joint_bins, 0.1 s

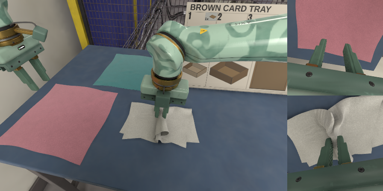R joints 130 6 -108 91 -97 89 53, 526 23 42, 1 0 -100, 1 -100 0, 11. L joints 150 71 -118 106 -110 114 -96, 511 387 113, 1 -8 -100, -100 1 -1, 35. Torso joints 123. Base. Head 12 44. Camera 255 17 374, 70 15 -70, 21 -98 0

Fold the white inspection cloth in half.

125 128 127 128 126 125 130 19 128 128 128 128 128 128 128 81 128 128 128 128 128 128
